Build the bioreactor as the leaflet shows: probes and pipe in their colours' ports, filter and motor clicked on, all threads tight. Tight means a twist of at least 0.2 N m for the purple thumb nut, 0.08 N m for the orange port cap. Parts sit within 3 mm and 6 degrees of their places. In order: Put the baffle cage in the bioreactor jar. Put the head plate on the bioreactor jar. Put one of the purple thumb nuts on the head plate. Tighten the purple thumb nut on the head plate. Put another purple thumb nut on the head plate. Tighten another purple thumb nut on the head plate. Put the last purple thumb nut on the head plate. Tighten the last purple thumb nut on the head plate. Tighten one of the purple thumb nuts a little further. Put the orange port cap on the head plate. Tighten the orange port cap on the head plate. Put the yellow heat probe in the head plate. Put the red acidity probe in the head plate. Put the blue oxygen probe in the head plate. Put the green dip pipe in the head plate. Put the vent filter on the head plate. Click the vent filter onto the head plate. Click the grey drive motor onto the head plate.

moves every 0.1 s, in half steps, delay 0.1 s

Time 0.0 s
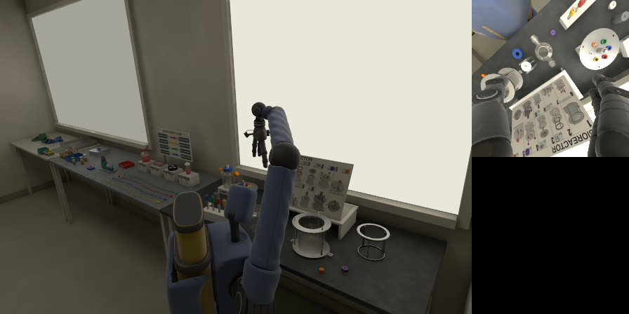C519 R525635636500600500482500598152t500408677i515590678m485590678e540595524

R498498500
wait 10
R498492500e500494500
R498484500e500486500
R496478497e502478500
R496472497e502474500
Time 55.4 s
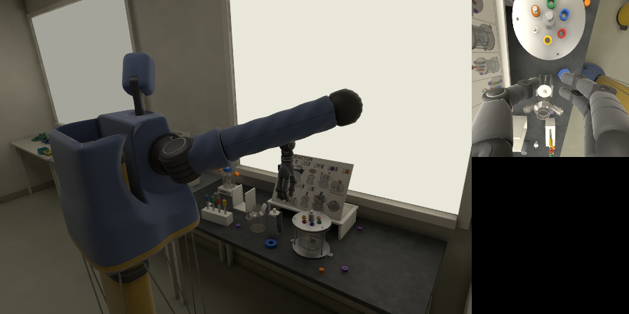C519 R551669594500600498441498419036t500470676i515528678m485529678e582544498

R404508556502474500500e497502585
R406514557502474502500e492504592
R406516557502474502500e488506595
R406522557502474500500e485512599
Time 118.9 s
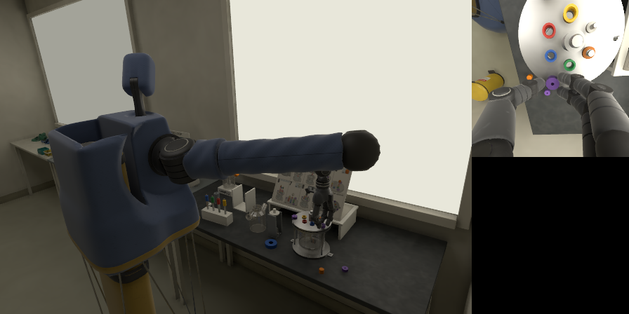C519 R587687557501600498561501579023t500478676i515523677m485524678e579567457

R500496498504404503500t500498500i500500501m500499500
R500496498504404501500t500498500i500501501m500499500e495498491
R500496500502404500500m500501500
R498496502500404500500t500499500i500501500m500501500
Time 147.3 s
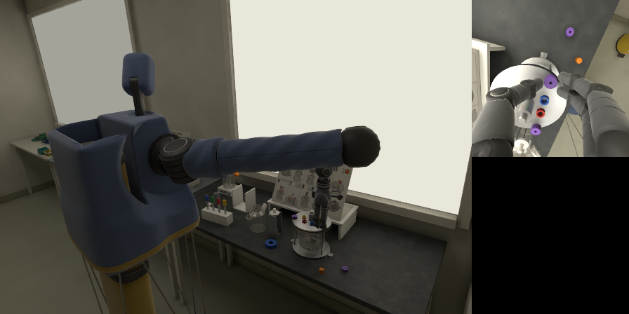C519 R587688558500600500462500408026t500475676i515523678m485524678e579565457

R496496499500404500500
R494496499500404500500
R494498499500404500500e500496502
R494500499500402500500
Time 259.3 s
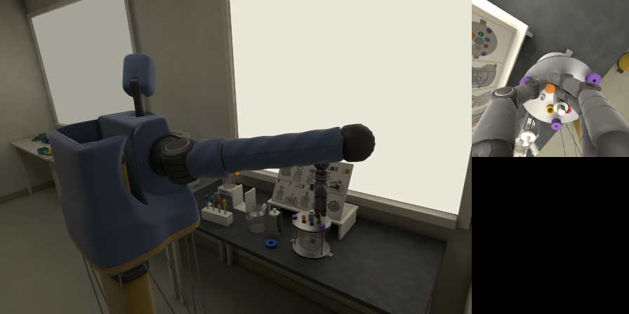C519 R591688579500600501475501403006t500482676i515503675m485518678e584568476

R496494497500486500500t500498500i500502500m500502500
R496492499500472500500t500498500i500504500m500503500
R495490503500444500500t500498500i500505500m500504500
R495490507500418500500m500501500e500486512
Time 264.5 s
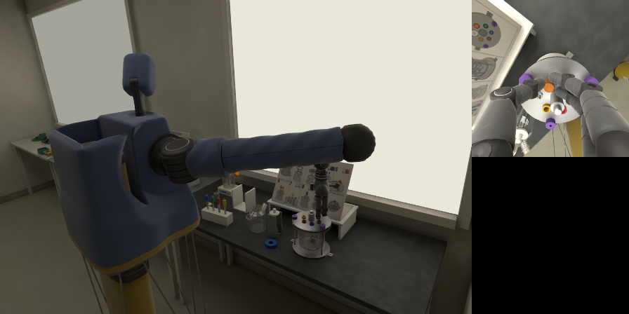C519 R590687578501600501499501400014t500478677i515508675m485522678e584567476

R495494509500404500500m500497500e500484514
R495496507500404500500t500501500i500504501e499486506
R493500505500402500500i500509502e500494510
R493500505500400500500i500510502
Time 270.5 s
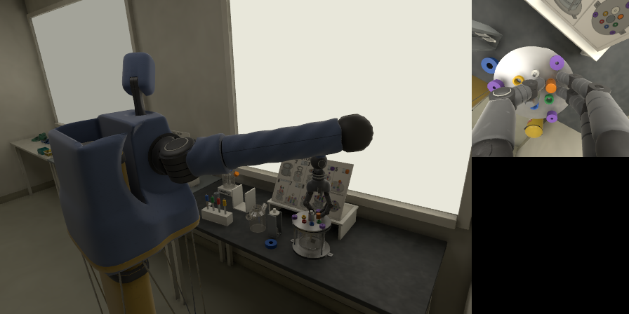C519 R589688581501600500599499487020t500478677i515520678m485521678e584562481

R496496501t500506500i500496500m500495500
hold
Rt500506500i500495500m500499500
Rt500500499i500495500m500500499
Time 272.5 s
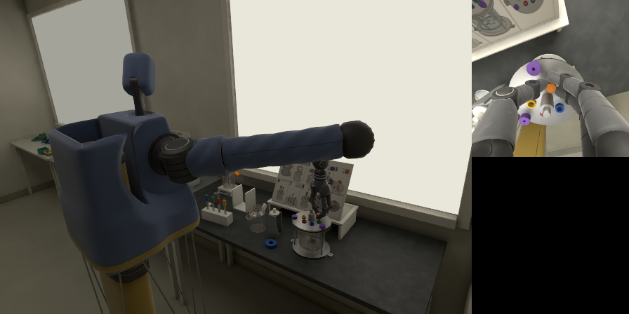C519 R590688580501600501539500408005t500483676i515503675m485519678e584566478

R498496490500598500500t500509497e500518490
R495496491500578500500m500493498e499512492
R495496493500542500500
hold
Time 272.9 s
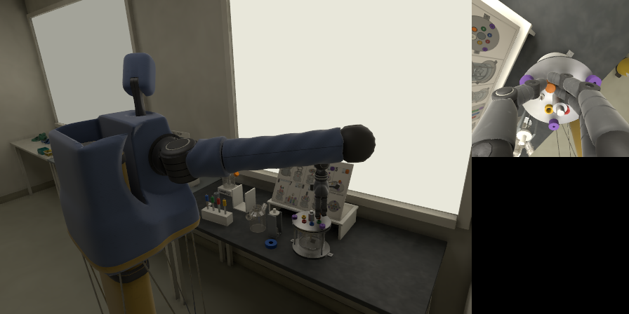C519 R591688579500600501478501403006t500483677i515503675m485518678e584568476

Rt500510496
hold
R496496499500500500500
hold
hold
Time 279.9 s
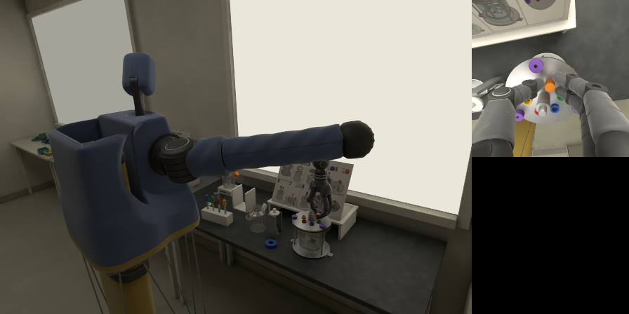C519 R590688580500600500560500420017t500478677i515515677m485520678e585566478

hold
R496496501500500500500i500502501
hold
Rt500503500i500497500m500498500
Rt500505500i500495500m500495500
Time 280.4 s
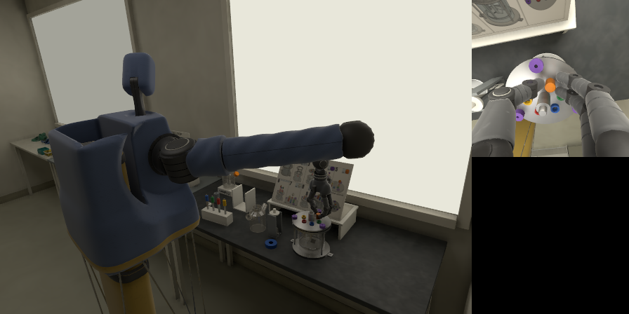C519 R590688580500600500560500420019t500478677i515520678m485520678e585566478

Rt500505500i500495500
Rt500500499i500495500m500499500
Rt500499500i500495500
Ri500495500
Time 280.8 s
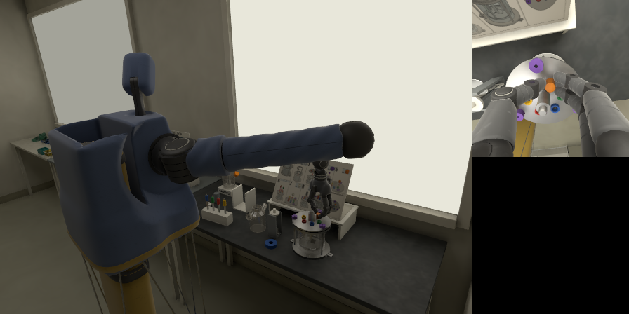C519 R590688580500600500560500420014t500480677i515514678m485519679e585566478

Ri500495500
Rt500501500i500498500
Rt500509497i500495498m500493498
Rt500517493i500489495m500487495
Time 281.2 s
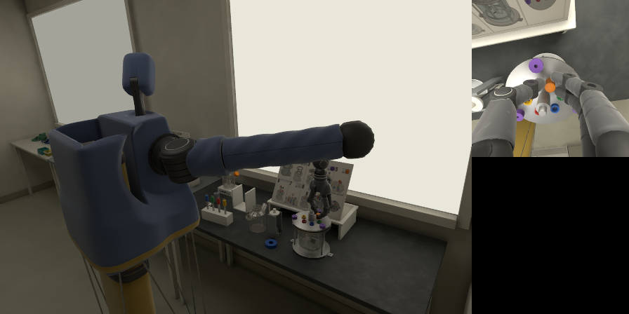C519 R590688580500600500560500420011t500481677i515509678m485518678e585566478

R498498500500502500500t500524488i500484491m500480492
R499498496500532500500t500522489i500487493e500504500
R499496492500572500500t500522490i500492496m500479492
R500496490500594500500i500496499
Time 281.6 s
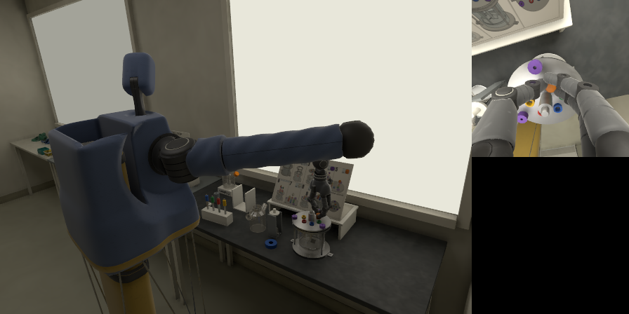C519 R590688580500600500546500411001t500484675i515496671m485518678e585566478

R500496490500600500500e500516490
R498496490500594498500e499512492
R497498491500558498500e499508496
R497498493500524500500m500479491
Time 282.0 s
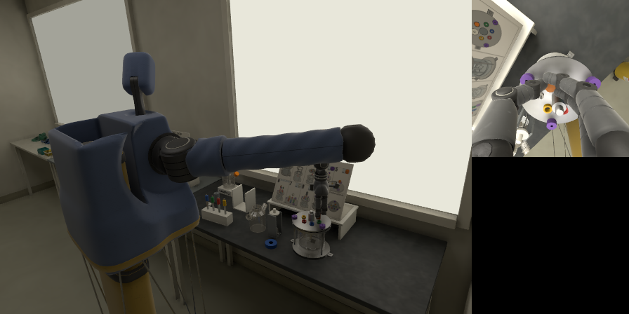C519 R590688579501600501481501402001t500483676i515496672m485517678e584568476

hold
hold
R496496499500500500500
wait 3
R497498495t500519492m500481493
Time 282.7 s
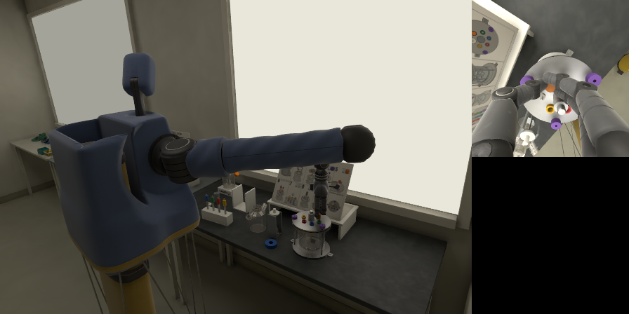C519 R590687579500600501477501403000t500484676i515496672m485517678e584569475

R497498495498498500500t500508497i500499499m500492497
R497496495498490500500t500499500i500501500m500501500
R496494497500476500500t500498500i500502500m500502500
R496494501500444500500t500498500i500504501m500503500
R495494505500416500500t500498499i500505501m500505500e500490510
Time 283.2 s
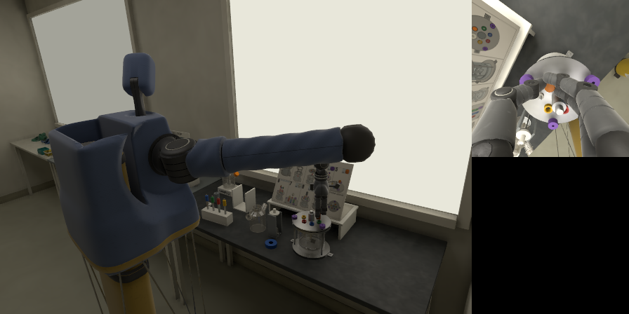C519 R591687579501600501485501401004t500480677i515496672m485518678e584568475

R495498507498402500500t500497499i500516503m500503500
R493502509498404500500t500496499i500518504m500501500
R495502505500432500500i500516504m500499500
R498500502t500500501i500510503
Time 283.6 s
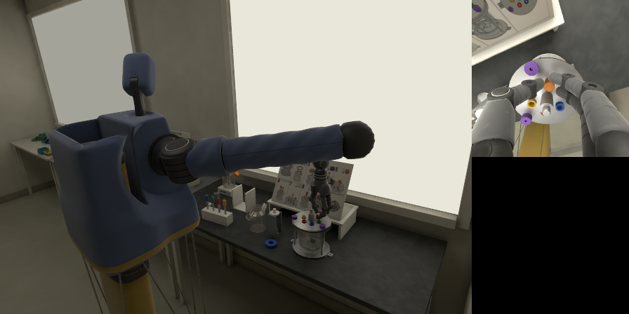C519 R590687580501600500549500413016t500477676i515509675m485522678e585566478

R498498498500496500500t500503501i500506502
R496496499500500500500
Ri500499501m500497500
Rt500506500i500496501m500494500
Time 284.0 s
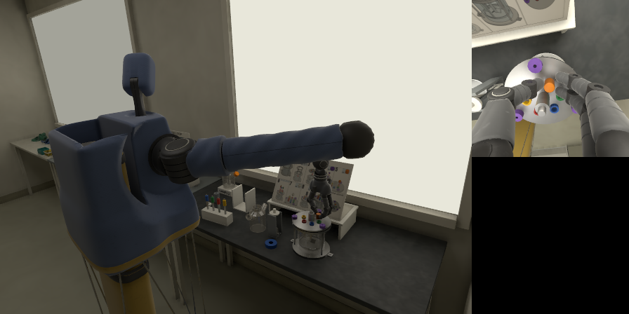C519 R590688580500600500560500420020t500478677i515519678m485521678e584566478

Ri500495500
Rt500503500i500494500m500494500
R498498500t500500499i500494499m500499499
Ri500495500
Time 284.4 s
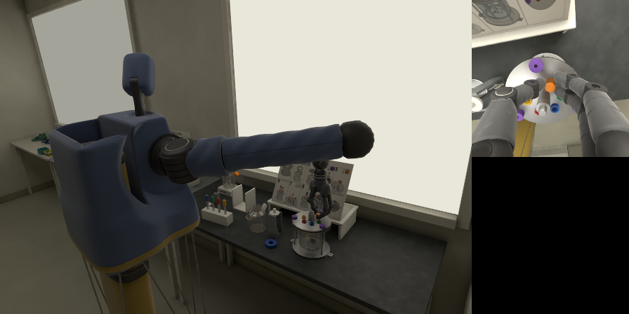C519 R590688580500600500560500420013t500481677i515515678m485518679e585566478

Ri500495500
Ri500495500
Rt500508497i500495498m500493498
Rt500519492i500489494m500485494
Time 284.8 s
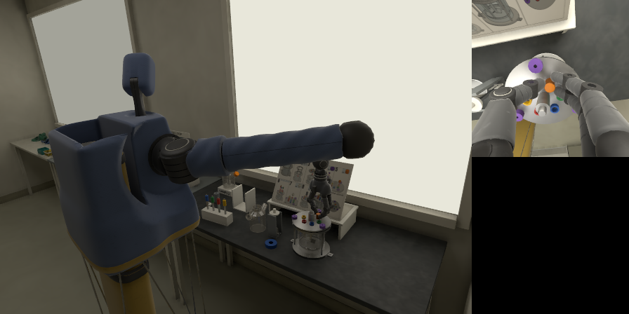C519 R590688580500600500560500420012t500479677i515509678m485518678e585566478

R496496499500502500500t500527487i500483490m500478490
R498496498500532500500m500478490e500504498
R501496494500572498500t500525488i500491496m500477490
R501494490500594498500i500496498m500476490e500512490
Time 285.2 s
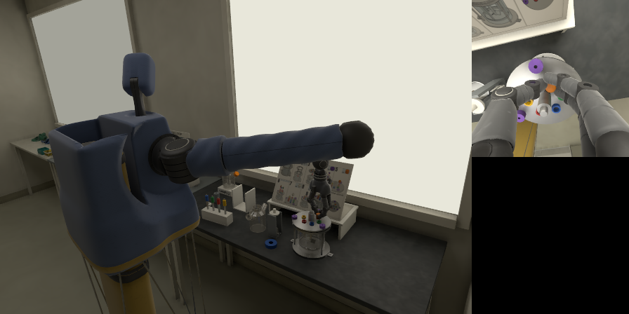C519 R590688580500600500552500415000t500483675i515495671m485517678e585566478

R500496488500600500500e498512484
R498498490500594500500i500496498e500514490
R495498491500560500500m500475489
R493498495500524500500
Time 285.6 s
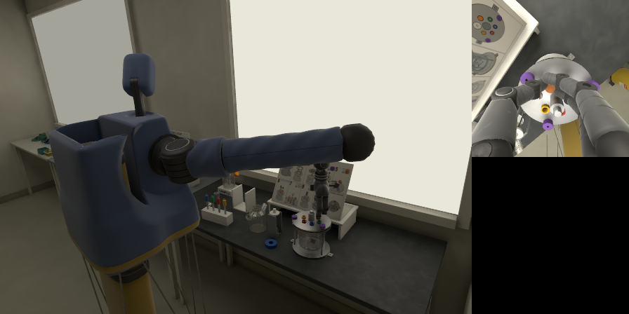C519 R591688579501600500486500401000t500484675i515495671m485517678e584568476

hold
hold
R496496499500500500500
hold
hold
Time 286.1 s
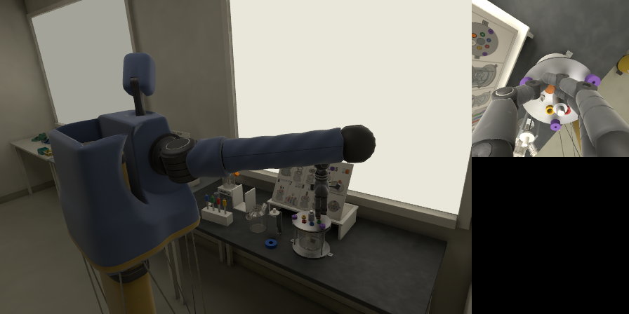C519 R591688579501600501477501403000t500485675i515495671m485517678e584568475

hold
R498496500500500500500
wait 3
Rt500522489m500474488
Rt500521489i500496498
Rt500520489i500497498
Rt500521489i500496497
Rt500520489i500497497
Rt500511495i500498499m500485494
Rt500499500i500501501m500498500
Rt500497500i500503501m500501500
Rt500496500i500504501m500502500
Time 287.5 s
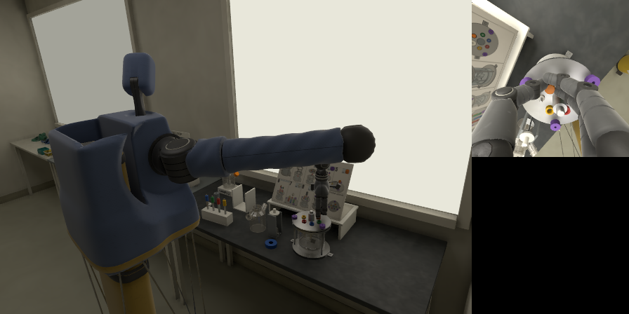C519 R591687578501600500477501403001t500483675i515496671m485518679e584569476

Rt500496500i500505501m500503500
Rt500494500i500511502m500505499
Rt500496501i500518504
Rt500498501i500518505m500501500
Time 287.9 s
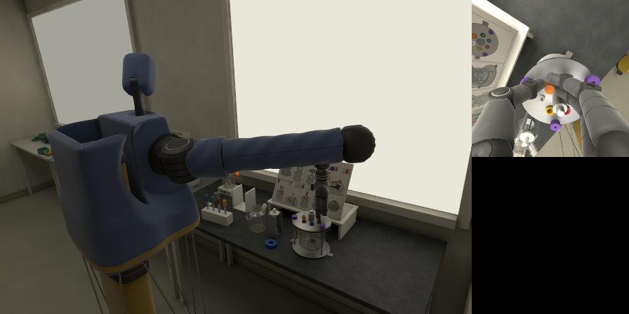C519 R591687578501600501477501403015t500477675i515507673m485523678e584569475

R496488499i500514504m500499500
R492470499e496472499
R483450504500502500500e495456507
R470430514500504500500i500502501e495454507
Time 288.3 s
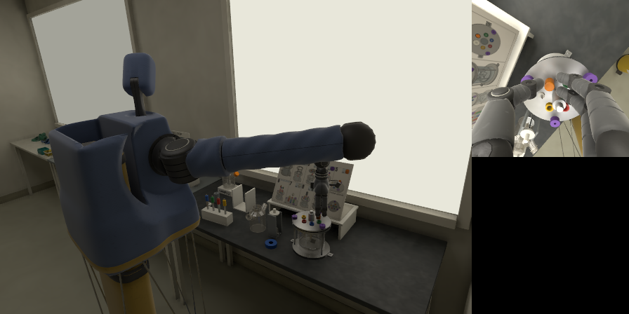C519 R591684578501600501476501403022t500477676i515520677m485522678e584566475

R451430527500504500500e496454524
R431442540498504500500e497446544
R413458552498506502500e500454557
R407470555500506502500e501474559
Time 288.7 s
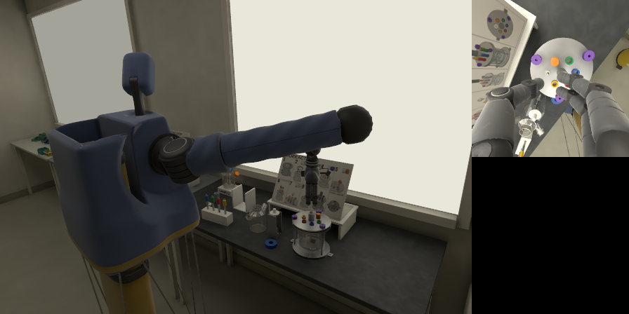C519 R577670586501600500473501404022t500477676i515521678m485522678e583552484

R404480556500506500500e503484563
R404486556500506500500e499474573
R403490556500506502500e494462580
R403492556500504502500e491464584
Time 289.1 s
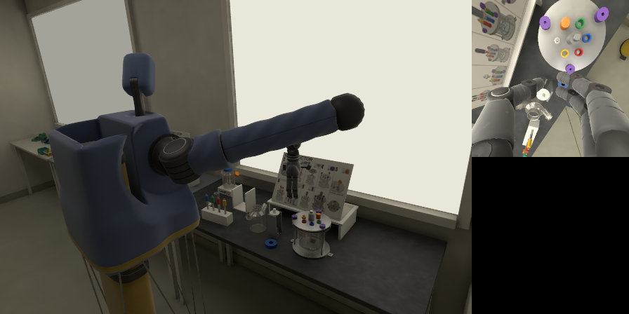C519 R559667597501600500469501405022t500477676i515521678m485522678e583548495

R403496556500504502500
R405500554500506500500
R404502556502506500500e491502586
R405502554502506502500e487500587
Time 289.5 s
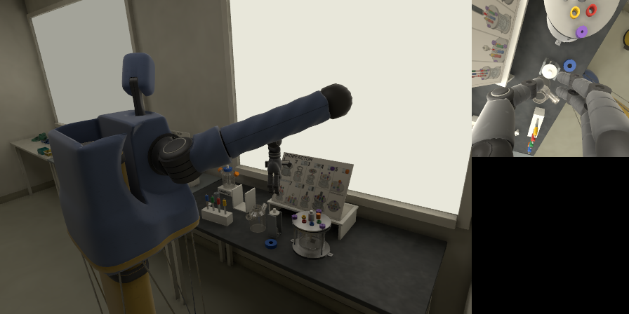C519 R536668610502600500464501407022t500477676i515521678m485522678e580542521

R403504554502506502500e485506589
R403506556500504500500e481510596
R403510556500504500500e477512598
R404510556502506500500e474512593
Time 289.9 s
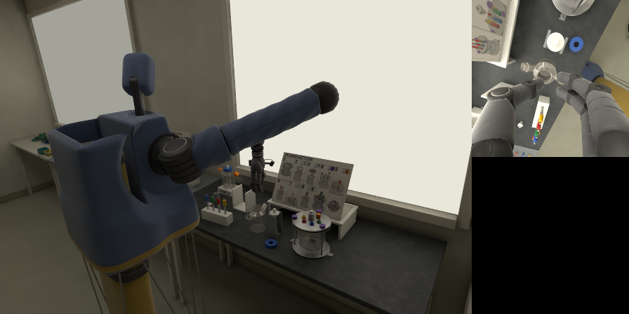C519 R515669622501600500461500408022t500477676i515521678m485522678e574542543

R405514554502506500500e470512593
R405514554500506502500
R405516554500506502500
R405520554502506500500
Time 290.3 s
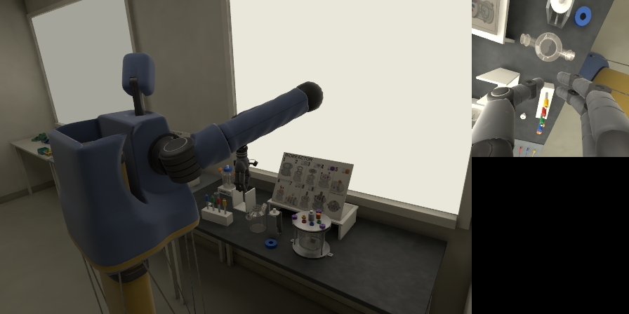C519 R498672632501600500457500410022t500477676i515521678m485522678e568544560

R409522553502504500500e454526590
R416524548500504500500e453524584
R427524540500504500500e459526569
R441524531502504500500e468530554
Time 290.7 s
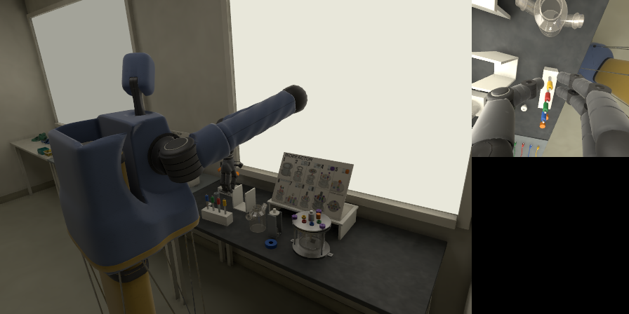C519 R479678643501600499454500411022t500477676i515521678m485522678e557548580

R456524524e476524539
R471526516502502500500
R485520508
R491508503
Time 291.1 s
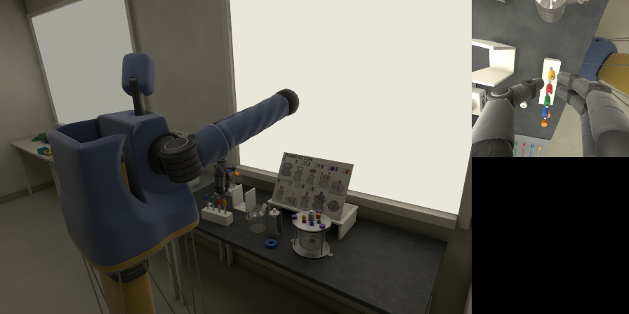C519 R471684647501600500452501412022t500477676i515521678m485522678e551553590

hold
hold
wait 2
R498500500
hold
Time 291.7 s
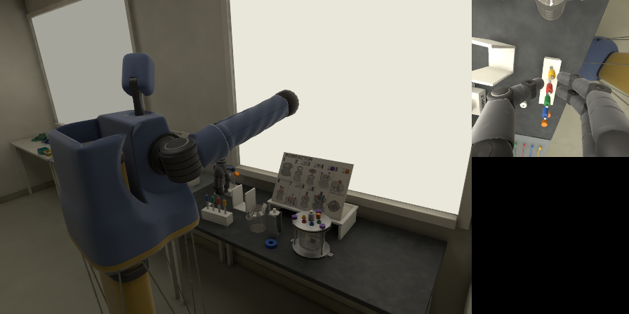C519 R471684647501600501452501412022t500477676i515521678m485522678e551554591

hold
hold
R494518499t500499500i500501500m500501500
R492538499
R494548501
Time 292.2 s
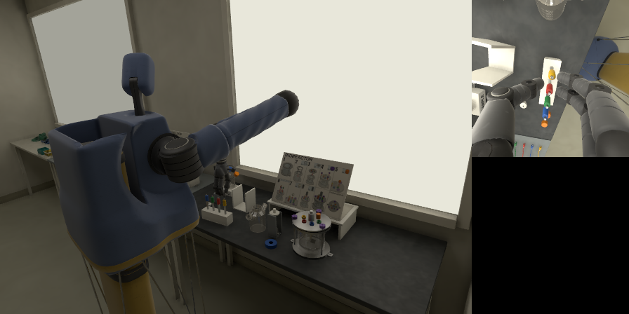C519 R470687647501600500452501412023t500477676i515522678m485522678e551558592

R496544501
R498534500
R498522498
R496510499
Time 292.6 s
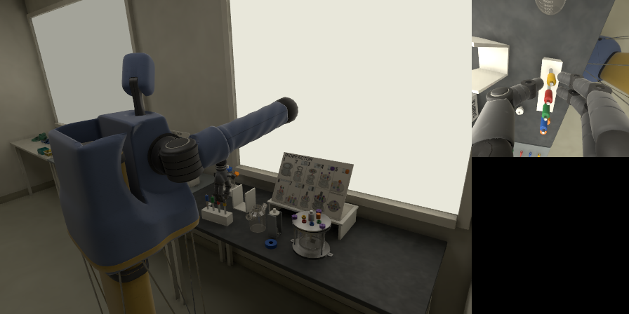C519 R470696647501600500452501412024t500476676i515522678m485523678e550564594

hold
hold
hold
Rt500504500i500495500m500495500
hold
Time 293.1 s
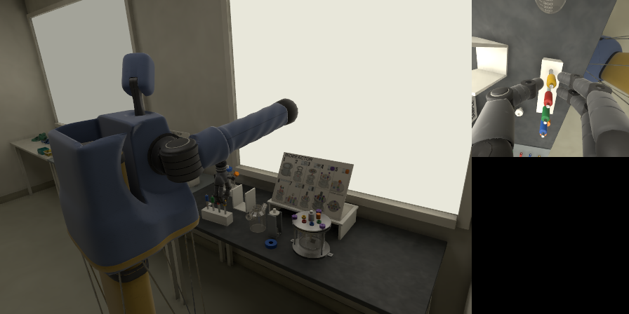C519 R470697647501600501452501412023t500476676i515522678m485522678e550564594

Rt500504500i500495500m500495500
Rt500504500i500495500m500495500
Rt500504500i500495500m500495500
Rt500504500i500495500m500495500
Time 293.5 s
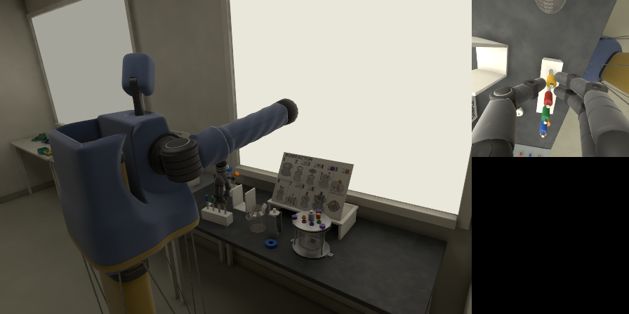C519 R470697647501600501452501412013t500481676i515516678m485517678e550564594

R498498500t500499500i500499500m500495500
Rm500495500
Rm500495500
Rt500501500i500498500m500499500
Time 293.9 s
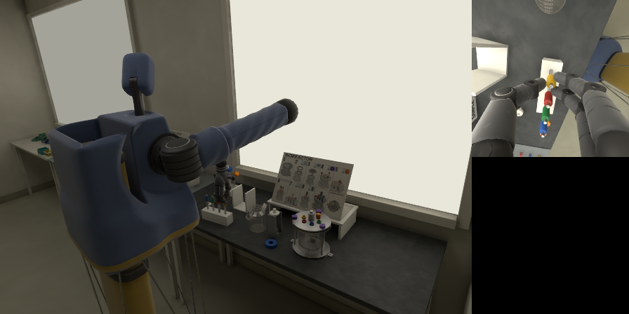C519 R470697647501600501452501412010t500481677i515515679m485511678e550564594

Rt500506498i500494498m500497498
Rt500509497i500492497m500495497
R496486499t500510497i500492497m500494497
R496466499t500509497i500492497
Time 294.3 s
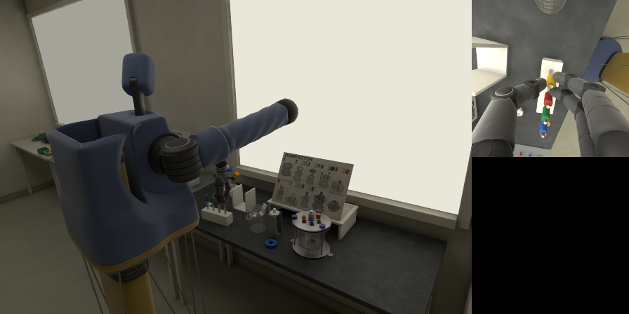C519 R470696647501600500452501412006t500483676i515514678m485509677e550564594

R498440502t500509496i500491496m500495498e504458486
R500418500t500509496i500490496m500494498e503438480
R514406490498504500500t500511496i500489496
R536410473498506502500t500512495i500488495m500493497
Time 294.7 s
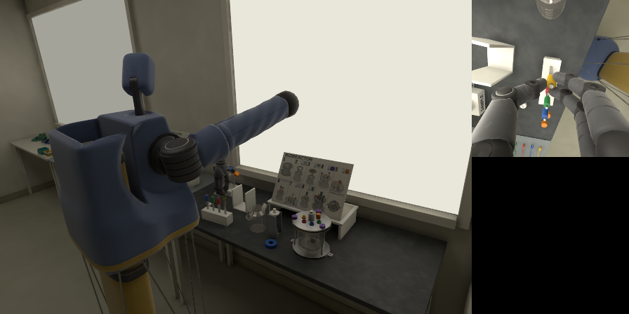C519 R471683647501600501452501412005t500484676i515514678m485508677e551555591

R561420461500508502500t500513495i500487495m500493497
R577434449498510500500
R581446446498510500500e549466404
R583452446498510502500i500486494m500495498e548468396
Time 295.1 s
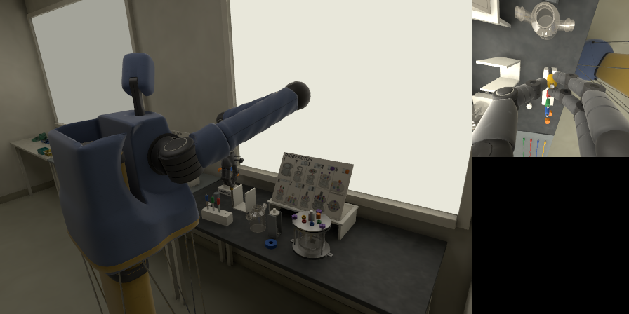C519 R485667638500600500446500416003t500484676i515514678m485506676e560544575

R585456444498510502500e537450392
R586460442498508500500e524438394
R586462440498508500500e527454391
R586466442498510500500e531480391
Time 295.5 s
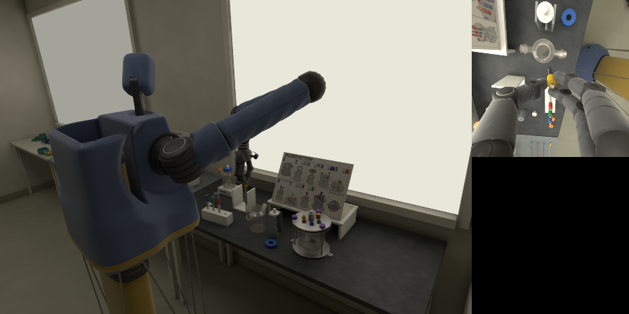C519 R504658626499600500441500419003t500484676i515514678m485506676e568533552

R590468441498510500500e529490387
R590470441498510500500e525496388
R590470441498510500500e521498390
R588472441498508500500e516500395
